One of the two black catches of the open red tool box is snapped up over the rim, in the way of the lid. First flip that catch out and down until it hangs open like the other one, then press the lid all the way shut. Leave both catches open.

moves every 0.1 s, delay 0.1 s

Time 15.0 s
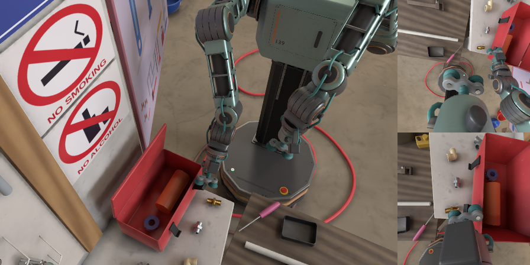C554 R506762383471574440404481522040e511656452 L556708381484599495413488547040e608616438

R498501494487532474500
R498507497490525480500
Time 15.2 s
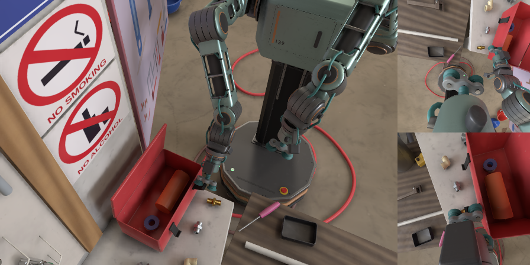C554 R506762381471575440412505548040e506657453 L556708380484599495413488547040e608616438

R499512499495514489500
R501514500
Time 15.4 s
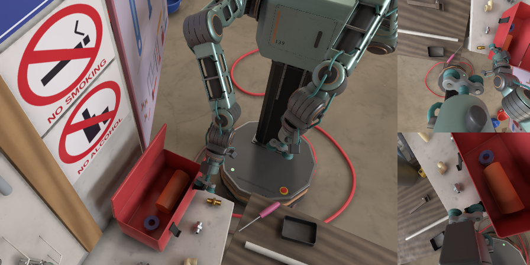C554 R505763381471575440422519560040e503661454 L556708380484599495413488547040e608616438

R501511501
hold
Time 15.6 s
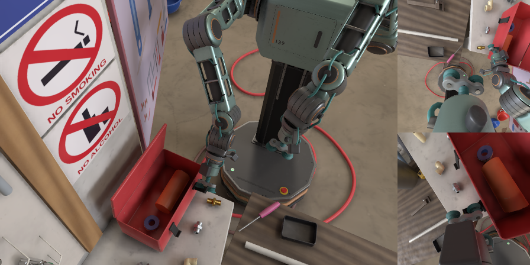C554 R506767380471575440424520561040e502664453 L556708380484599495413488547040e608616438

hold
hold
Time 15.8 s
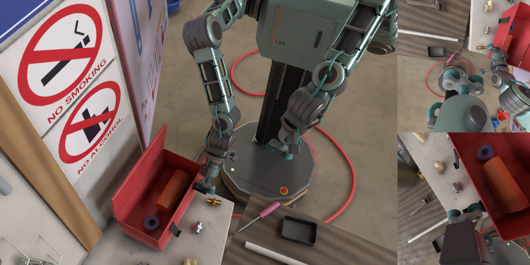C554 R505767380471575440423520561040e502664453 L556708380484599495413488547040e608616438

R502505500
R504511500
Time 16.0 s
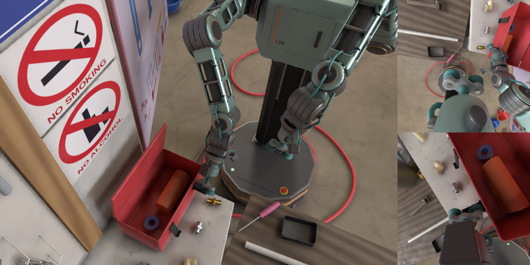C554 R505767381471575440423520561040e502664453 L556708381484599495413488547040e608616438

R504515500
R503515500
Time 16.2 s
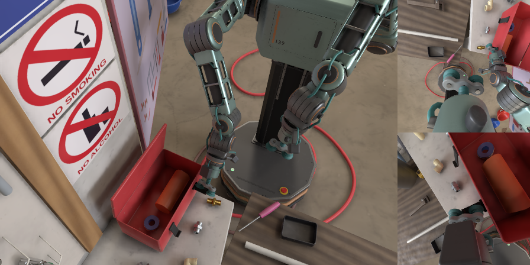C554 R506770380471575440423519561040e503666452 L556708381484599495413488547040e608616438

R500514501
R499513504
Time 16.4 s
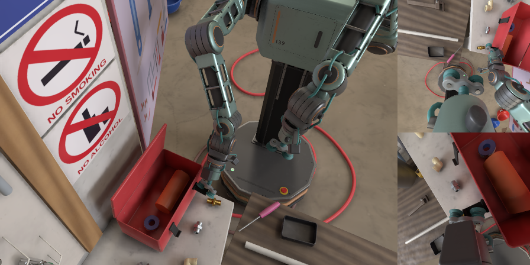C554 R507772380471575440423519561040e504668451 L556708380484599495413488547040e608616438

R497508503
hold
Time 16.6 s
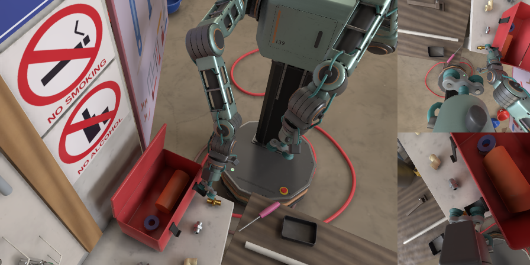C554 R507774381471575440423519561040e504670451 L556708381484599495413488547040e608616438

hold
hold
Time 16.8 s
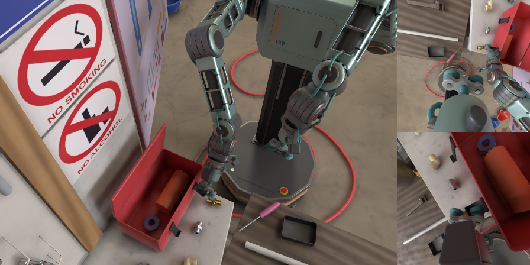C554 R507774381471575440423519561040e504670451 L556708380484599495413488547040e608616438

R501497500499501500500
R503493498499502500500
R505490496499502499500
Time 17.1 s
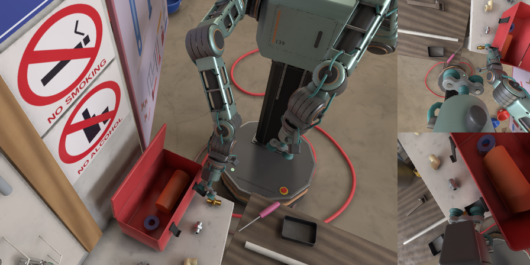C554 R507774381470575440423519562040e504670451 L556708381484599495413488547040e608616438

R505489494
R504492494500500500500
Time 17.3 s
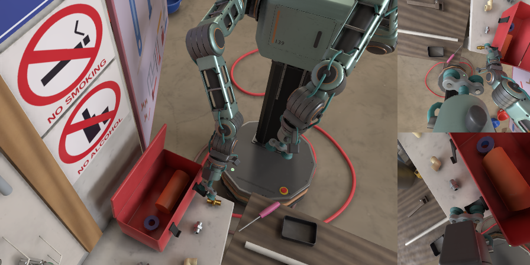C554 R508772380470574440425520563040e505669451 L555708381484599495413489547040e608616438

R501497495
R498503497
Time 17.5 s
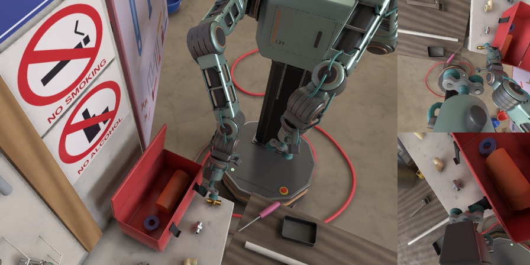C554 R509770379470574440425520563040e505668451 L556708380484599495413488547040e608616438

R497508499
R498509501
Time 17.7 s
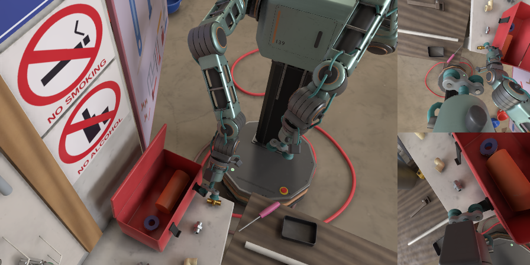C554 R509771378470574440425520563040e506669450 L556708380484599495413488547040e608616438

R498508502
R498506502
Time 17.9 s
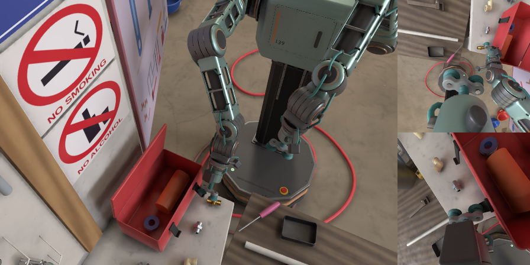C554 R508773378470574440425520563040e506670450 L556708380484599495413488547040e608616438

R498504502
R498502502
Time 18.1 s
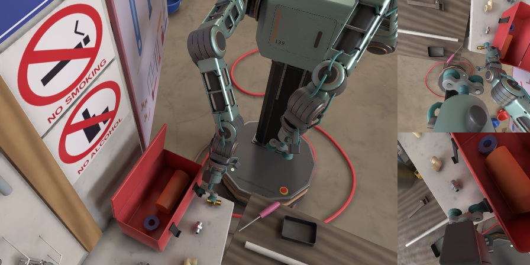C554 R508774379470574440425520563040e505671450 L556708380484599495413488547040e608616438

R497501502
hold
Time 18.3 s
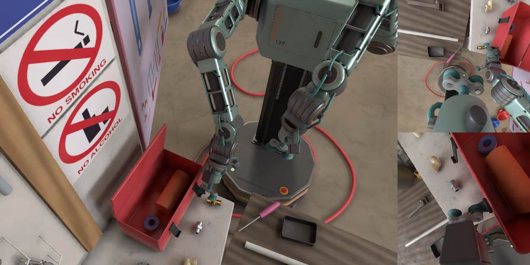C554 R507775379470574440425520563040e505671450 L556708380484599495413488547040e608616438

hold
R498500501
hold
R499500501
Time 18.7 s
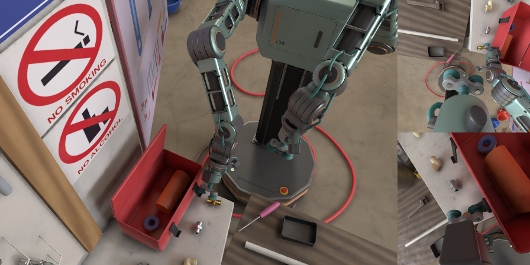C554 R507774379470574440425520563040e505671450 L556708380484599495413488547040e608616438

R504495500
R509487500
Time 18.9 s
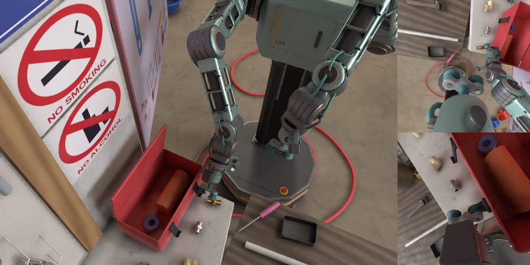C554 R507774379470574440425520563040e505671450 L556708380484599495413488547040e608616438

R512473500501499501500
R511462500502498502500
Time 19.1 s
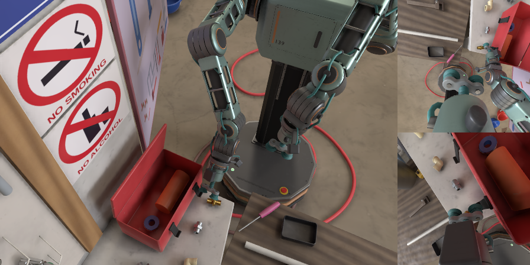C554 R510769379470575441424519562040e507667450 L555708380484599495413489547040e608616438

R505454501504498503500
R497451502505497505500
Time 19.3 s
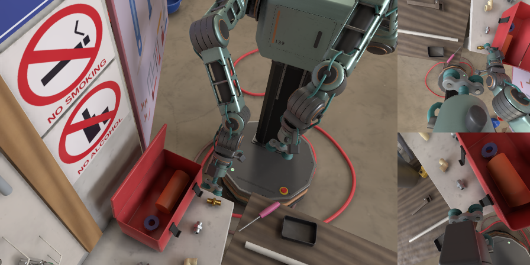C554 R512762379469575441423517562040e507663451 L556708380484599495413488547040e608616438

R489450504505496505500
R484452505506496505500e494464519
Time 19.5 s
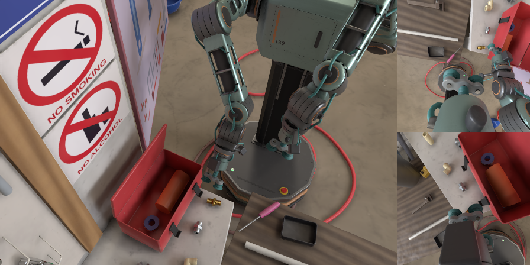C554 R510751380468576443421511560040e508654454 L556708380484599495413488547040e608616438

R480454505506496505500
R476456506506496505500
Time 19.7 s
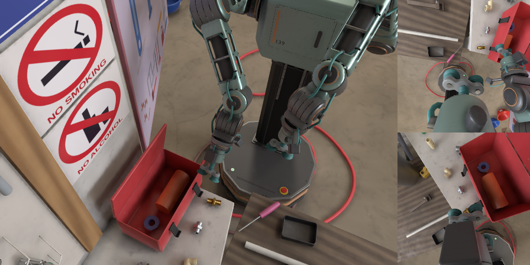C554 R507741381467577445419506558040e507647458 L556708380484599495413488547040e608616438

R471459507506496505500
R468462508506496505500
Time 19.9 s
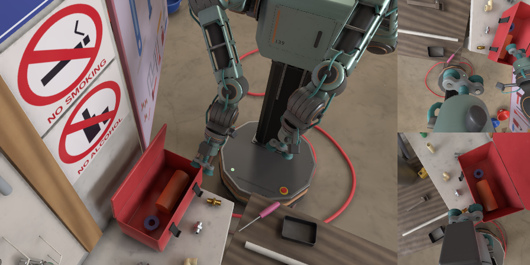C554 R501732382465578448417501556040e506640462 L556708380484599495413488547040e608616438

R464466509506496505500
R461470510506495504500
